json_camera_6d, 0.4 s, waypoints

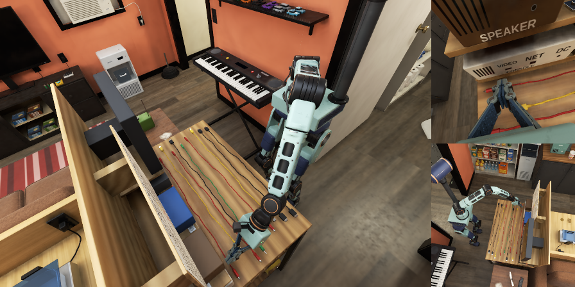R 55 415 753, -46 82 35, -57 -57 59, 0. Base. Camera 889, -11 -66 -74
{"arm": {"position": [0.055, 0.415, 0.753], "rotation": [-0.679, -0.071, -0.731, -0.573, -0.571, 0.588], "gripper": 0.000}, "base": [0.000, 0.000, 0.000]}

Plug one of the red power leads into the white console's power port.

{"arm": {"position": [0.047, 0.430, 0.762], "rotation": [-0.675, -0.067, -0.734, -0.580, -0.567, 0.585], "gripper": 0.000}, "base": [0.000, 0.000, 0.000]}
